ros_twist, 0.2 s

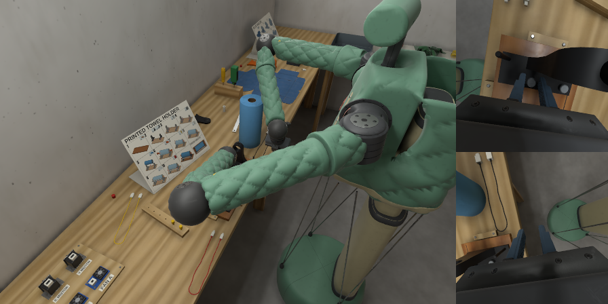R 393 -49 123, 0 -38 -93, -100 0 0, 29. L 554 272 42, 0 34 -94, 100 0 0, 27. Base. Camera 146 1041 1098, 32 -67 -67, -90 -43 -1

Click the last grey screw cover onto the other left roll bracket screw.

right_twist: {linear: {x: 0.000, y: 0.000, z: 0.000}, angular: {x: 0.00, y: 0.00, z: 0.00}}
right_gripper: {position: 0.029}
left_twist: {linear: {x: -0.003, y: 0.001, z: 0.031}, angular: {x: 0.00, y: 0.00, z: 0.00}}
left_gripper: {position: 0.032}
cmd_vel: {linear: {x: 0.000, y: 0.000}, angular: {z: 0.00}}
